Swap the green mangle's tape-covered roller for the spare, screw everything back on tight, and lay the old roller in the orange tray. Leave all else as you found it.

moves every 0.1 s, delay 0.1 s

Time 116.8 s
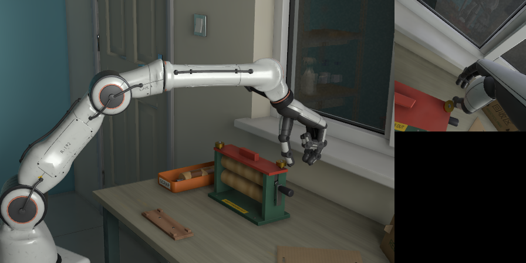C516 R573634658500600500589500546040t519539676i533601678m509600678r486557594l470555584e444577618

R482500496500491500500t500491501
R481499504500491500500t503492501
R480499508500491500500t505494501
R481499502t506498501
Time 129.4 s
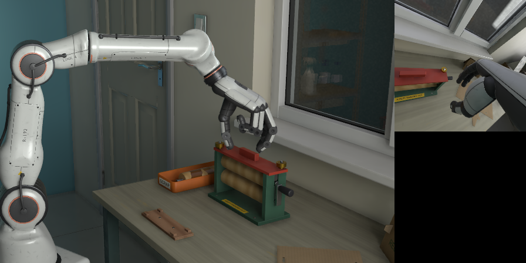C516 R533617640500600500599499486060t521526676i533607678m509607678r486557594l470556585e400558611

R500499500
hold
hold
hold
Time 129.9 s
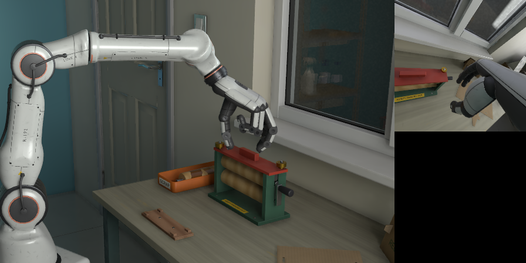C516 R533617640500600500599500486060t521526676i533607678m509607678r486557594l470556585e401558611

done
